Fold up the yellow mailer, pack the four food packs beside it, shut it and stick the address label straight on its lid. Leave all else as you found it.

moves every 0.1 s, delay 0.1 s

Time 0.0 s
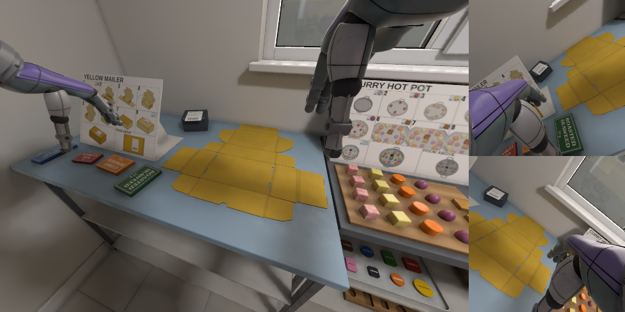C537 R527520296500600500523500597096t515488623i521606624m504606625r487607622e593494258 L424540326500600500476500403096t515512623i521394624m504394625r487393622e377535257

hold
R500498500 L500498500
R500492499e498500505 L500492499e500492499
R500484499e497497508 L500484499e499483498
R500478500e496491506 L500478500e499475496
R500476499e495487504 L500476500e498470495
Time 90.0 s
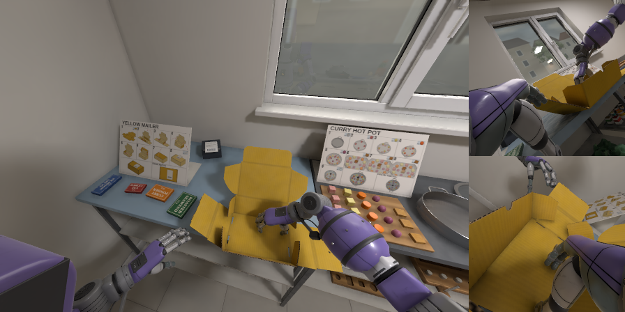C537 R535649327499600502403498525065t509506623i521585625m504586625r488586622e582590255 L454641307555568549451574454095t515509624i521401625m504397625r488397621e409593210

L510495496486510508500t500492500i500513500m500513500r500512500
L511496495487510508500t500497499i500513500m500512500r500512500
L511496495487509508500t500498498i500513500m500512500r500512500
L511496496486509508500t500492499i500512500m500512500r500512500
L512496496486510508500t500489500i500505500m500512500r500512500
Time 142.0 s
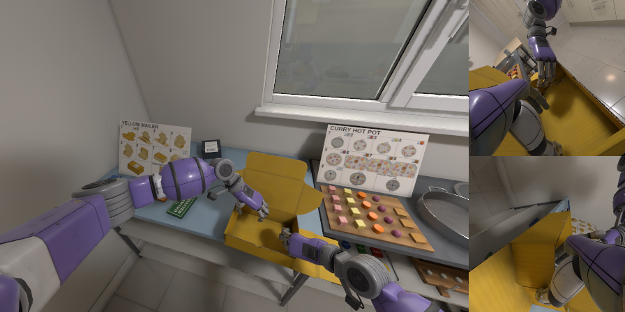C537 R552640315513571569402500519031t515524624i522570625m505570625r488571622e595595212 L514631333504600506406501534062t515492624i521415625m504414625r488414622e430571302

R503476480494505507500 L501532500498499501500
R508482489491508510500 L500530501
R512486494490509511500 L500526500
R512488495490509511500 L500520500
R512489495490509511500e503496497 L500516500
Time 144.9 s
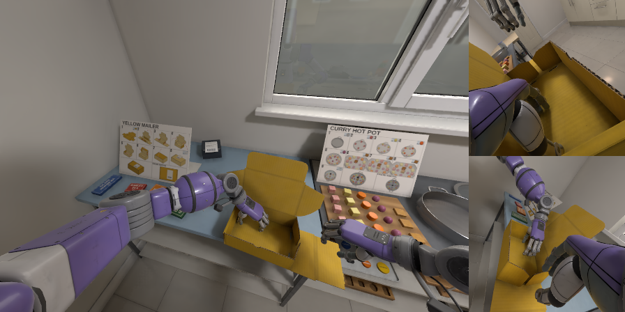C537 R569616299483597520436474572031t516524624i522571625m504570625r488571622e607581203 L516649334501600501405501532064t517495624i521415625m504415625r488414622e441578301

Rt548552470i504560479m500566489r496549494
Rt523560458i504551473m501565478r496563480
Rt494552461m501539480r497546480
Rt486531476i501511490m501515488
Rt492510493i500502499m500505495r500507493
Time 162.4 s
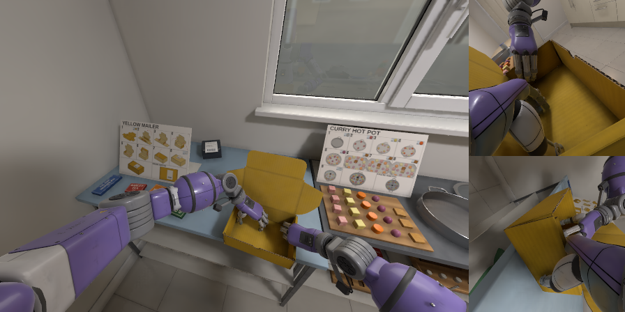C537 R556646321521581555406500535007t516546623i521568624m505569624r488570621e603586226 L516649334503600500405502532064t518495624i521416626m504415625r488414622e441578300

R497504503t498513494i500499499
R497506503r500501500
R497509503t499513495i500500501
R497511503t499513495i500501501
R497514502t502516493i500499500
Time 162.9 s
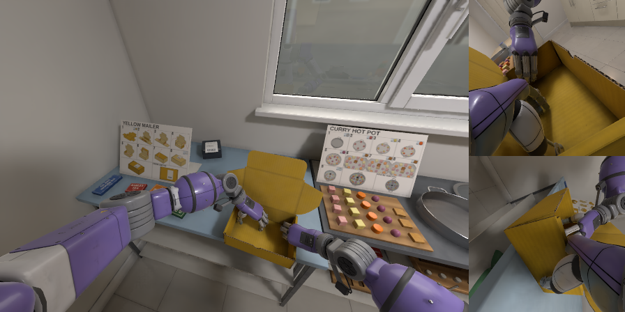C537 R556647322518581556406497535009t515545623i521568624m504570624r488570621e603586227 L516649335502600501405502532064t517495624i521415626m504415625r488414622e441578301

R498516502t503516493r500499500
R498517502m500501501
R498517502
Rr500501500
hold
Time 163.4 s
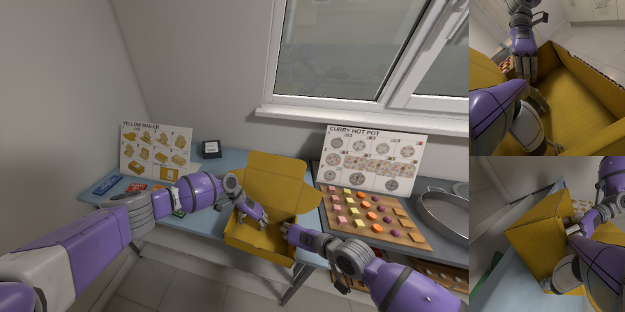C537 R556647323518582555407496536010t513543624i521567624m504571624r488569621e603586228 L517649335502600501405502532064t517495624i520415626m504415625r488414622e441579301

Rt504517494
Rr500499500
Rr500499500
hold
Rr500501500
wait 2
Rr500499500
Rt504516494i500501501
R499512502503498499500t504515494
R499508502503498501500r500501500
R499507502505498505500t504514495i500501500m500501500
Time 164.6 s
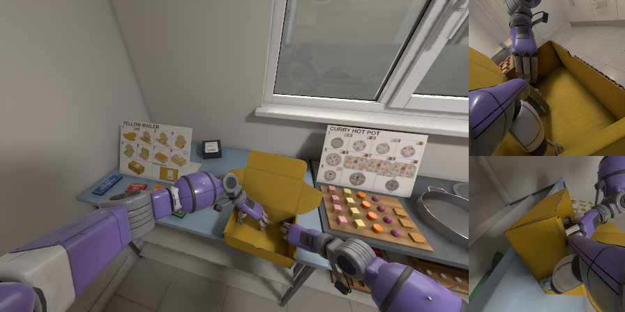C537 R556647322517582554407496535011t513543624i521568625m504571624r488569621e603585228 L517649335502600501405502532064t517495624i521415626m504415625r488414622e441578301

R500507502506498508500
R500509501505499506500t503514495
R500513501i500501500r500499500
R498516499
R498517499
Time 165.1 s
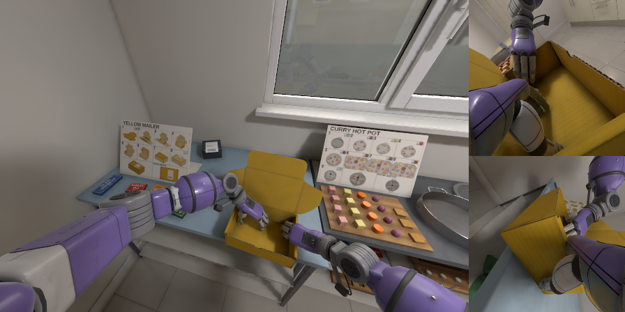C537 R556647323512581558408487537014t514541625i521569625m504572625r488570621e605584227 L517649335502600501405502532064t517493623i521414626m504415625r488414622e442578301

Rr500501500
R498517498
hold
Rr500499500
Rr500499500
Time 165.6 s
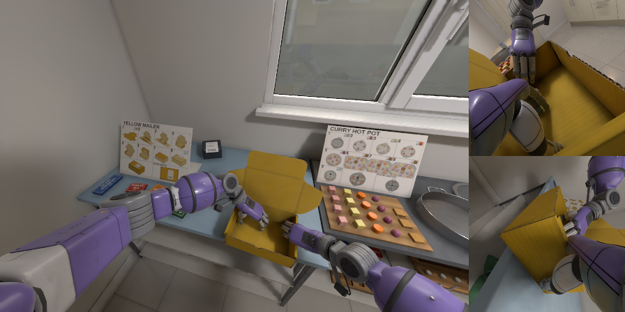C537 R556648323513582556409487539014t513542624i521570625m504572625r488570621e605585227 L517649335502600501405502532064t517493623i520414626m504415625r488414622e442579301

hold
hold
Rr500501500
hold
hold
Rr500499500
Rr500499500
hold
hold
Rr500501500
hold
hold
Rr500499500
Rr500499500
hold
hold
Rr500501500
hold
hold
hold
Rr500499500
hold
hold
hold
Rr500501500
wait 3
Rr500499500
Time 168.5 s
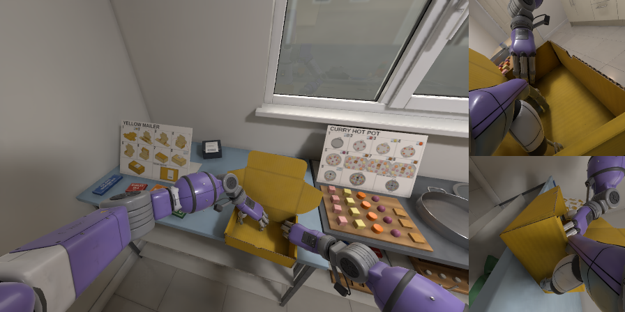C537 R556648323513582556409487539014t513542624i521570625m504572625r488569621e604585227 L517649335502600501405502532064t517493623i520414626m504415625r488414622e442579301

hold
hold
hold
Rr500501500
hold
hold
hold
Rr500499500
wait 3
Rr500501500
R498515499t504518493i500498499m500499499
R499512499503493499500t505527487i500492498m500496499r500499500
R499508500503493498500t506531484i500490497m500495498r500497500
R499505500503493498500t506533484i500491498m500494499
R496502499503493499500i499491498r500496499
